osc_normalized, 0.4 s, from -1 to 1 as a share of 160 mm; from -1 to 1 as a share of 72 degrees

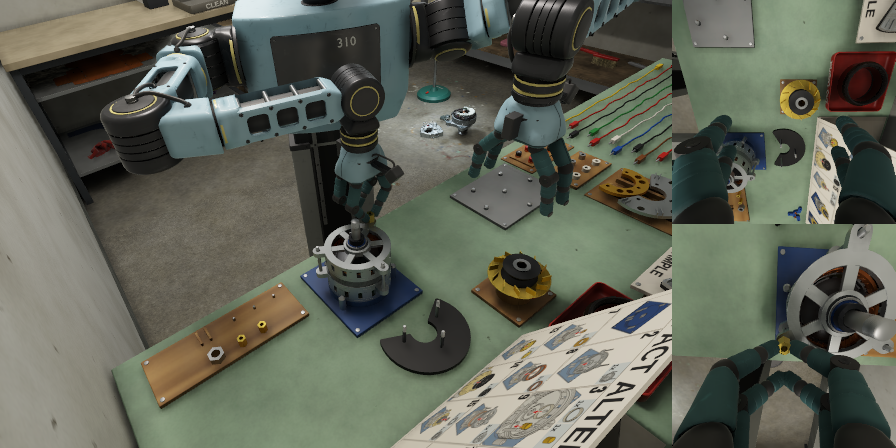R 311 26 121, -1 0 -100, 55 -84 0, 6, tips 19 -11 130, 19 12 130, -19 5 128, -19 -5 128. L 423 241 220, 0 0 -100, 87 49 0, 108, tips 19 62 132, 19 -62 131, -19 -62 131, -19 63 131. Base. Camera 917 -51 611, -76 3 -65, 11 99 -9

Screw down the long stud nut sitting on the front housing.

[0.009, 0.100, -0.003, 0.000, -0.003, -0.699, 1.00, 0.000, 0.013, -0.012, 0.000, -0.012, -0.020, 0.000, -0.011, -0.020, 0.000, 0.015, -0.015, 0.000, 0.000, 0.000, 0.000, 0.000, 0.000, -0.95, 0.000, 0.000, 0.000, 0.000, 0.000, 0.000, 0.000, 0.000, 0.000, 0.000, 0.000, 0.000, 0.000, 0.000, 0.000]
